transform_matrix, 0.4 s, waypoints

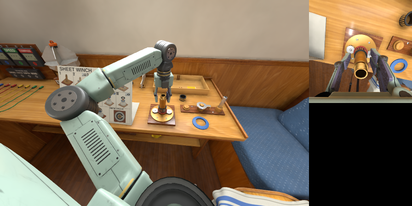R 651 184 972, 2 0 -100, 56 -83 1, 53. Base. Camera 231 35 1340, 67 31 -67, 42 -91 0
matrix: 0.831 0.557 0.015 0.651 0.557 -0.831 0.000 0.184 0.012 0.009 -1.000 0.972; gripper: 0.053
base: 0.000 0.000 0.000

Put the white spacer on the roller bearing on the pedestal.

matrix: 0.895 0.436 0.098 0.727 0.433 -0.900 0.043 0.327 0.107 0.004 -0.994 0.991; gripper: 0.066
